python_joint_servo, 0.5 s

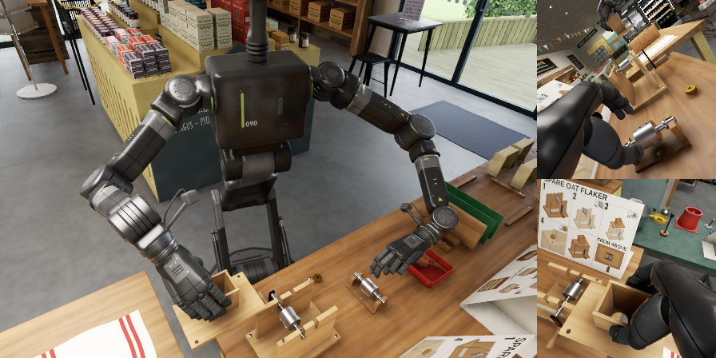R joints 48 46 -29 91 -103 74 -163, 534 -239 273, -12 43 -89, 96 27 0, 49, tips 15 14 124, 21 79 125, 4 79 125, -13 78 122, -27 75 109. L joints 51 53 -75 70 -28 54 77, 480 227 94, 12 -49 -87, -21 84 -50, 46, tips 15 -16 125, 24 -77 126, 6 -77 126, -10 -40 66, -21 -39 59. Torso joints 384. Base. Camera 953 -279 884, -75 25 -61, 30 95 3
right.servo_j([0.839, 0.810, -0.504, 1.583, -1.795, 1.290, -2.843])
right.gripper.move(0.049)
right.move_thumb(0.015, 0.014, 0.124)
right.move_index(0.021, 0.079, 0.125)
right.move_middle(0.004, 0.079, 0.125)
right.move_ring(-0.013, 0.078, 0.122)
right.move_little(-0.027, 0.075, 0.109)
left.servo_j([0.894, 0.929, -1.310, 1.215, -0.492, 0.942, 1.343])
left.gripper.move(0.046)
left.move_thumb(0.015, -0.016, 0.125)
left.move_index(0.024, -0.077, 0.126)
left.move_middle(0.006, -0.077, 0.126)
left.move_ring(-0.010, -0.040, 0.066)
left.move_little(-0.021, -0.039, 0.059)
torso.move(0.384)
base.move(0.000, 0.000, 0.000)

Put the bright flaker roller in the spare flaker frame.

right.gripper.move(0.034)
right.move_thumb(0.016, 0.037, 0.120)
right.move_index(0.020, 0.066, 0.124)
right.move_middle(0.004, 0.072, 0.124)
right.move_ring(-0.013, 0.076, 0.121)
left.servo_j([0.847, 0.842, -1.309, 1.140, -0.494, 0.906, 1.285])
left.move_middle(0.006, -0.078, 0.126)
left.move_ring(-0.010, -0.040, 0.065)
